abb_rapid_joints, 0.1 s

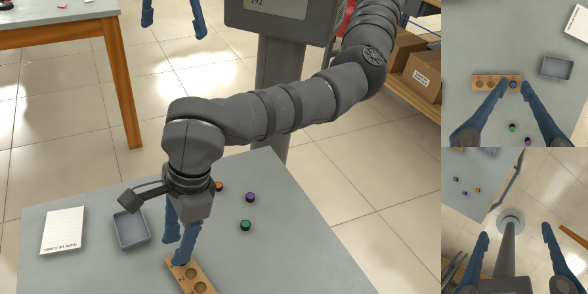R joints 110 37 -83 117 -109 124 -143, 400 -115 296, 0 0 -100, 5 -100 0, 124. L joints 76 10 -65 46 97 -102 29, 733 101 61, 15 -11 -98, -57 -82 1, 32. Camera 1003 340 602, -66 -37 -66, -49 87 0
T_ROB_R: MoveAbsJ [110.3,36.7,-82.8,116.7,-109.4,123.6,-143.0], vmax, fine, tool0;
T_ROB_R: g_MoveTo 124.0;
T_ROB_L: MoveAbsJ [75.7,10.5,-65.5,46.4,97.3,-101.8,28.5], vmax, fine, tool0;
T_ROB_L: g_MoveTo 31.7;

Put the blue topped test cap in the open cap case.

T_ROB_R: MoveAbsJ [110.3,36.8,-82.7,116.7,-109.4,123.5,-143.0], vmax, fine, tool0;
T_ROB_L: MoveAbsJ [75.0,10.5,-65.4,46.4,95.9,-99.9,26.5], vmax, fine, tool0;
